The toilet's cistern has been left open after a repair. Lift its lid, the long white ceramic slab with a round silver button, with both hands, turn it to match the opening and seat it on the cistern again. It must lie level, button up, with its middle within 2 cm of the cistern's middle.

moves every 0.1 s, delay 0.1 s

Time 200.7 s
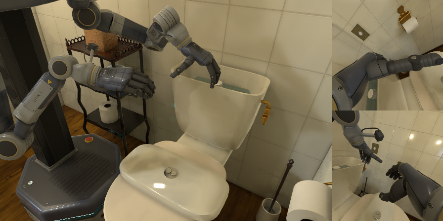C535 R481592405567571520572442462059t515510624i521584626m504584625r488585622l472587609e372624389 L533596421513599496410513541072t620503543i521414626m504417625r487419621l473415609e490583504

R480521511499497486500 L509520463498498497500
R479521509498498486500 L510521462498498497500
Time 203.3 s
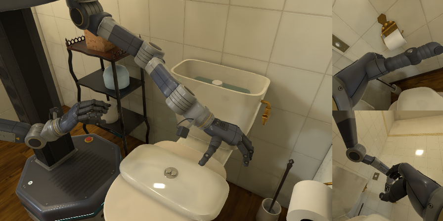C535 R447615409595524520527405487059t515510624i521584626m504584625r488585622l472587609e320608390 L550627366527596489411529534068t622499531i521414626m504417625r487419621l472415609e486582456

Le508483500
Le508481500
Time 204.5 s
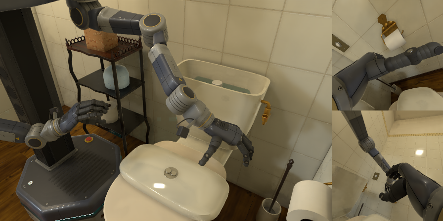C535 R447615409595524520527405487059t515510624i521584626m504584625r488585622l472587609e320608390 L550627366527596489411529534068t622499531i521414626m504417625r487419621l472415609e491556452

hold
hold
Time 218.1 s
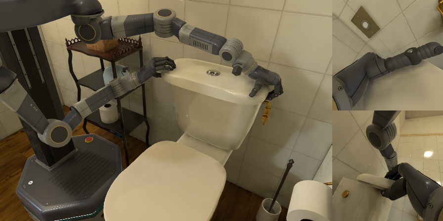C535 R506602471595523520526404488035t515521625i521568626m504573625r487575621l472573609e403630402 L597614427527596489411529534019t622499531i519466603m505463603r490463604l472415609e499560492

hold
hold
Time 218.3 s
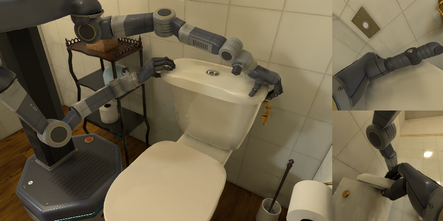C535 R505602471595523520525404488035t515521625i521568626m504574626r487575622l472574609e403630403 L597613427527596489411529534019t622499531i519466603m505463603r490463604l472415609e499560492

Li501498504m500495507r499492507l500501500
Li501490509m500490509r499490508l500503500
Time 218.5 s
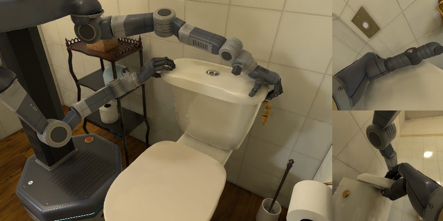C535 R505602471595523520525404489035t515522625i521569626m504574626r487576622l472574609e403630402 L597613427527596489411529534019t622499531i519466603m505463603r490463604l472415609e499560492

Rt510528491i499487497m500496499 Lm499490509r500489508
Li500489508m499489508r500488507l501504500
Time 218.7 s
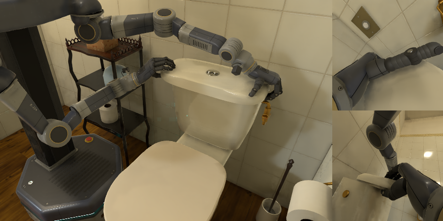C535 R505602471595523520525404489035t515522625i521569626m504574626r487576622l472574609e403630402 L597614427527596489411529534025t622499531i520461609m505457610r489455611l472417609e499560492

Li500488507m500488508r500488506l501504500
Li500488507m500488507r499487506l501504500
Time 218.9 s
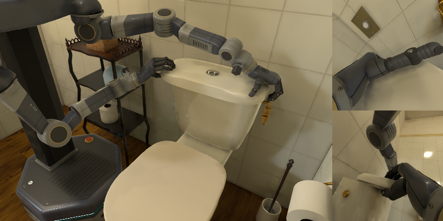C535 R505602471595523520525404489035t515522625i522569626m504574626r487576622l472574609e403630402 L597614427527596489411529534032t622499531i520455613m505450615r489449615l473419609e499560492

Li500487506m500487506r499487505l501504500
Li500487505m500487505r499487504
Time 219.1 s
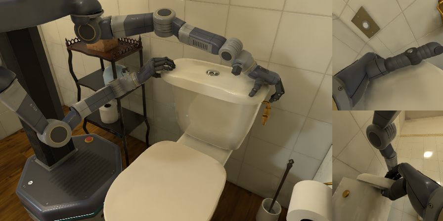C535 R505602471595523520525404489035t515522625i522569626m504574626r487576622l472574609e403630402 L597614427527596489411529534042t622499531i520445619m505441621r489438620l473422609e499560492

Rt511528491l499497500 Li500487504m500487504r499488502l501503500
Li500486504m500488503r500489501
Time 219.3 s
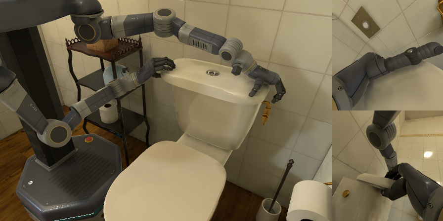C535 R505602471595523520525404489035t515522625i522569626m504574626r487576622l472574609e403630402 L597614427527596489411529534048t622499531i520438621m505434623r488432621l473423609e499560492

Li501486503m499488502r500490500
Li501486502m499489501r500492500
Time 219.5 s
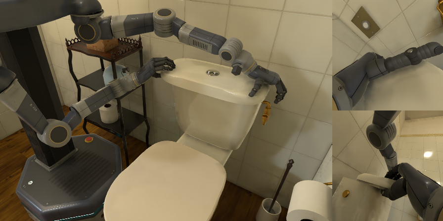C535 R505602471595523520525404489035t515522625i522569626m504574626r487576622l472574609e403630402 L597614427527596489411529534058t622499531i520427624m504425625r488424622l473425609e499560492

Li501488501
Li500491501
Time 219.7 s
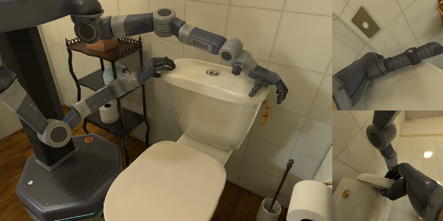C535 R505602471595523520525404489035t515522625i522569626m504574626r487576622l472574609e403630402 L597614427527596489411529534065t622499531i521419625m504419626r488420622l473425609e499560492

L498497500
hold
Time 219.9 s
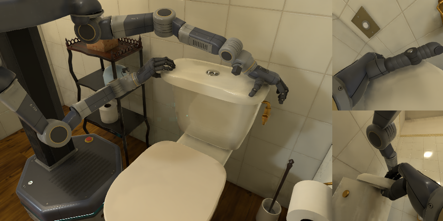C535 R505602471595523520525404489035t515522625i522569626m504574626r487576622l472574609e403630402 L597613427527596489411529534068t622499531i521415626m504418626r488419622l473425609e499560492

hold
Rt512528491
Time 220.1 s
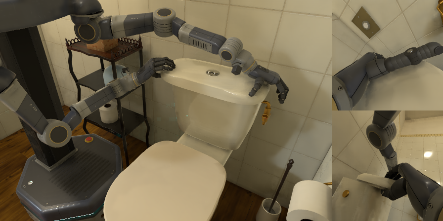C535 R505602471595523520525404489035t515522625i522569626m504574626r487576622l472574609e403630402 L597613427527596489411529534068t622499531i521414626m504418626r488419622l473425609e499560492

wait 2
R496502502t506515497i499494499m500498500r500498499l500498500 L494496494500497499500
Rt499500500i500499500m500499500r499500500l499500500 L489493486500494498500
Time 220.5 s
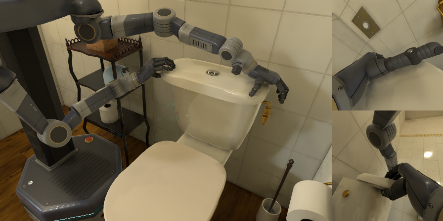C535 R505602471595523520525404489035t515522625i522569626m504574626r487576622l472574609e403630402 L597613427527596489410529534068t622499531i521414626m504418626r488419622l473425609e499560492

Rt500498500i500501500m500502500r500501500l500502500 L485490478500491497500
R496501501t500497500i500503500m500503500r500503500l500503500 L483489474500488497500e498481476
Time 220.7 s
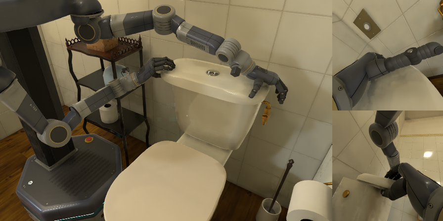C535 R505602472595523520525404488038t514519625i522570626m504575626r487577622l472575609e403630403 L593611422530595491409531527068t622499531i521414626m504418626r488419622l473425609e499555489

Rt501497500i500504500m500504500r501504500l500504500 L481488471500486497500
R498501499t501493500i500510500m500507500r500508500l500507500 L481488471499486496500
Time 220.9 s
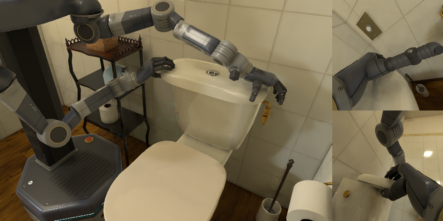C535 R505602472595523520526404488041t515518625i522572626m504577626r487579621l472577609e402630403 L589609416533594494407533517068t622499531i521414626m504418626r488419622l473425609e498551483

R498500498t500487499i500516499m500514499r500515500l500514499 L481488471499486496500
R496499495t500486499i499517499m500514499r500514500 L480489471499486497500
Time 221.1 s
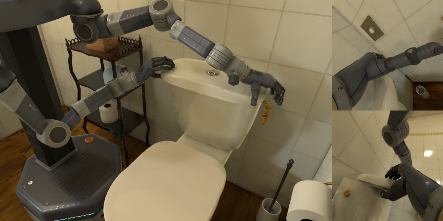C535 R504603471595524520526404488049t515515625i522577626m504581626r487583622l472581609e402630403 L586607411536593496407536510068t622499531i521414626m504418626r488419622l473425609e498550480

R491499487i499511499m500508499r500508500l501507499 L478492471500486497500e492499460
R487500478t500495500m500502500r501500500 L477495472501485497500
